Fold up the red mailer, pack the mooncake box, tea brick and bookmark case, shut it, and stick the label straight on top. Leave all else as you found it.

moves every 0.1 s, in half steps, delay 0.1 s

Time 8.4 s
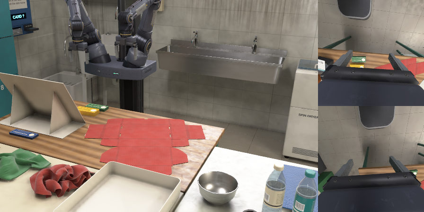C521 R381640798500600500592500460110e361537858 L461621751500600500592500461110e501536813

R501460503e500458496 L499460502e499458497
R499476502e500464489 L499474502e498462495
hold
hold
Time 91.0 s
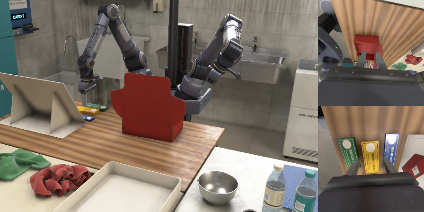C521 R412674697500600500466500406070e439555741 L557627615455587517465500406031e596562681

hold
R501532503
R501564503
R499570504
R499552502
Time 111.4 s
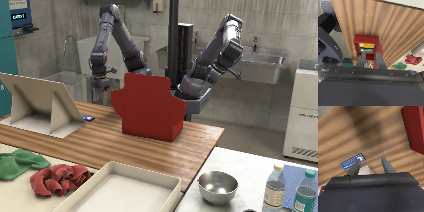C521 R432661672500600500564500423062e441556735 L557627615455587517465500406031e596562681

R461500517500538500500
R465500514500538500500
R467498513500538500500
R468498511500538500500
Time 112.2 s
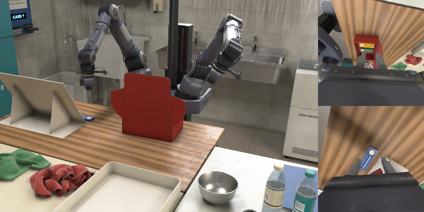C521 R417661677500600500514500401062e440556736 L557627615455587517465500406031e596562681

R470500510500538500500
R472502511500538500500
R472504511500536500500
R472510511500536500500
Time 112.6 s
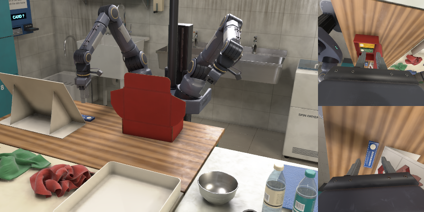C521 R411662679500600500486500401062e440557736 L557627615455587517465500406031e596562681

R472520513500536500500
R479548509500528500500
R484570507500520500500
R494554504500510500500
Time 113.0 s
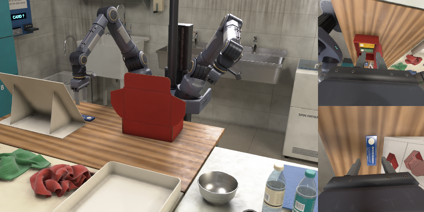C521 R406669681500600500464500407062e437560730 L557627615455587517465500406031e596562681

hold
hold
hold
hold
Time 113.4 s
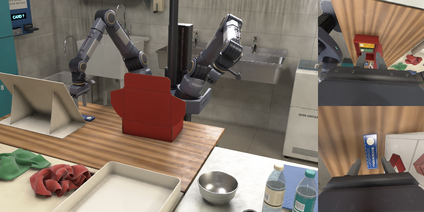C521 R405674681500600500461500408062e437561729 L557627615455587517465500406031e596562681

hold
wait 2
R499532502
R499564502
R499570502
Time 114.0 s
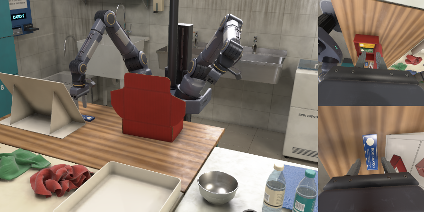C521 R405680681500600500461500408062e435564726 L557627615455587517465500406031e596562681

R500552500
R501526503
R501510503
hold
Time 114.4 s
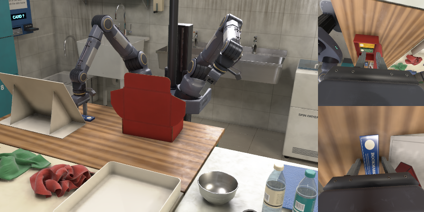C521 R405687681500600500461500408062e433568722 L557627615455587517465500406031e596562681

R499498502500500500478
hold
hold
hold
hold
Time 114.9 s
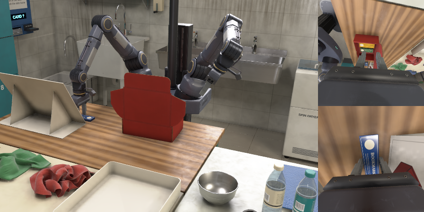C521 R405687681500600500461500408045e433568722 L557627615455587517465500406031e596562681

hold
R501492503
R500460500
R500428500
R499440502
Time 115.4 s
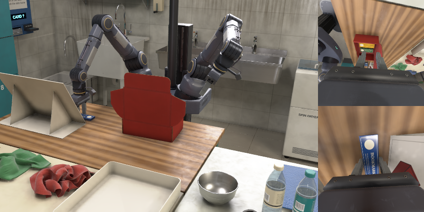C521 R405682681500600500461500408045e435564726 L557627615455587517465500406031e596562681

R501476503
hold
hold
hold
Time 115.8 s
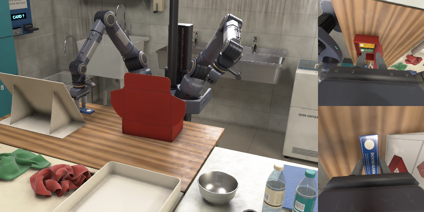C521 R405677681500600500461500408045e436563727 L557627615455587517465500406031e596562681

hold
R502454501500498500500
R504414500500494500500
R514416497499482502500
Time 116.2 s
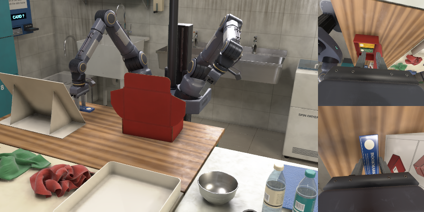C521 R406668680500600500463500407045e438559731 L557627615455587517465500406031e596562681

R523452496500470500500
R528474494500464500500
R529486492500462500500
R530494494500462500500
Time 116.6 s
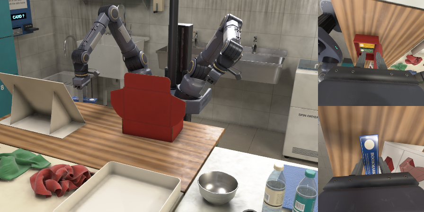C521 R410661679499600500483500401045e440557735 L557627615455587517465500406031e596562681

R529498492501464498500
R528498494501464498500
R529500492500462500500
R529500492498462499500
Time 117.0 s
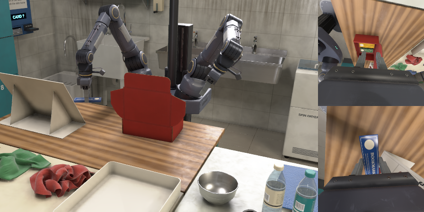C521 R416661677500600500510500401045e441556736 L557627615455587517465500406031e596562681

R531498493500462500500
R528498494500464500500
R531498493500464500500
R531498491500464500500e496504500
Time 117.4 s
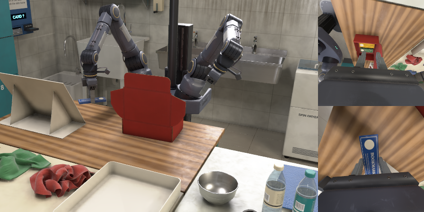C521 R423661675500600500540500408045e441556736 L557627615455587517465500406031e596562681

R534498490500462500500e496504499
R536500490500464500500
R541500488498462499500
R544498485498462499500
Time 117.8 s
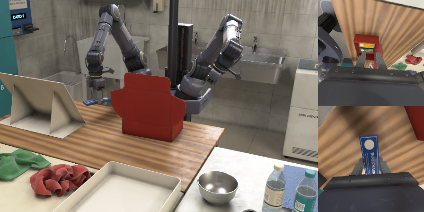C521 R431661672500600500563500423045e441556735 L557627615455587517465500406031e596562681

R550498483501464498500
R562500479501464498500
R570500474500464500500
R586498467500470500500
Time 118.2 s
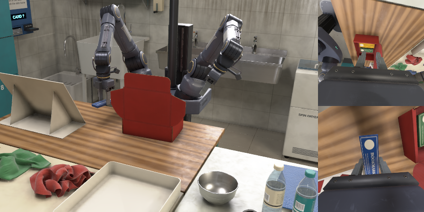C521 R443661668500600500582500442045e443557732 L557627615455587517465500406031e596562681

R594498461500478500500
R599498459498484499500
R600498457498486499500
R599498459500488500500
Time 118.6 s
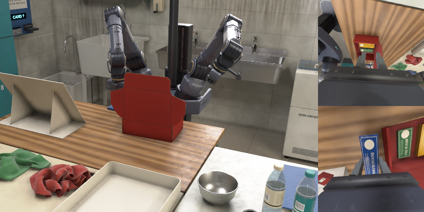C521 R464661659500600500589500454045e450559723 L557627615455587517465500406031e596562681

R598498458500488500500
R597498460498488499500
R597504460498488499500
R579526468500490500500
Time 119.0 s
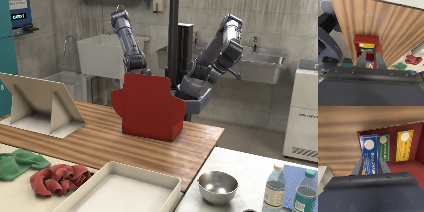C521 R484661650500600500592500461045e460562713 L557627615455587517465500406031e596562681

R559554476500492500500
R528580487
R508590497
R499570504
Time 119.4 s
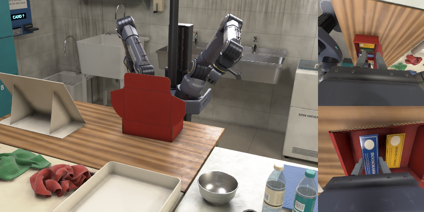C521 R493676646500600500594500465045e467570703 L557627615455587517465500406031e596562681

R498546506498500499510
R499518504
hold
hold
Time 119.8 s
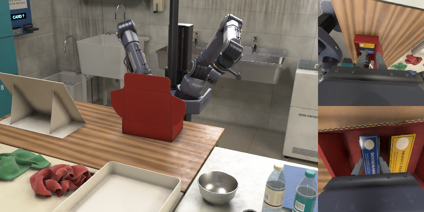C521 R493682647500600500594500465049e467573701 L557627615455587517465500406031e596562681

hold
hold
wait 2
R499456502
R497412501498498499497
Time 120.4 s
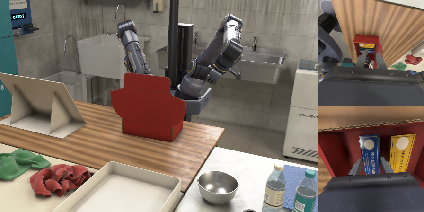C521 R493680646500600500594500465055e467571702 L557627614455587517465500406031e596562681

R490390503492492493500 L493498502
R482400508484484485500 L486500497
R471418508476474478500 L478500491
R466434510470466473491 L474502490
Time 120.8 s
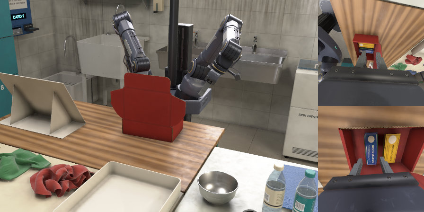C521 R490659647510599490596488476052e457561715 L555628613455587517465500406031e596562679

R463442512464462471500 L472502489
R465444514462462470496 L472502489
R465444514463464468500e404508577 L474502490
R465444514465464469496e405520568 L474502490
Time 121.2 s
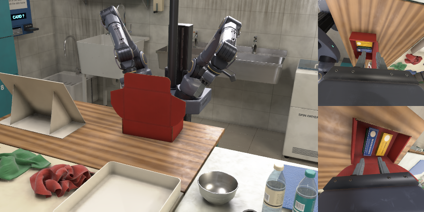C521 R483649649532591472595468504039e443559728 L550628611455587517465500406031e594564677

R463442513469466464500e410532560 L470502488
R460438515475468458497 L471502487
R462440509493482452500 L476504491
R469446503513496449500 L481500493
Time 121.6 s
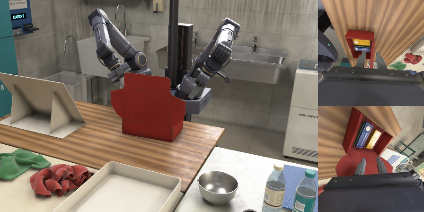C521 R474635652564569467577444532032e421567743 L544629608455587517465500406031e592566672

R477458498530504451500 L487500495
R481468495539510455500 L491500496
R486476492546514460500 L494500500
R488478493547514462497 L497498501
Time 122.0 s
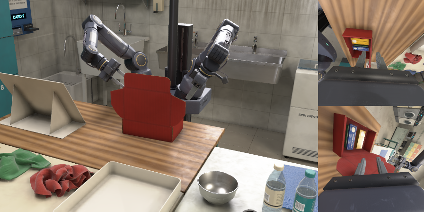C521 R470628650582552477555417510032e415574738 L541630607455587517465500406031e591567671

R490480492547514467500 L497498501
R491482490546516469500
R494482489548518469500
R494484489550518470500
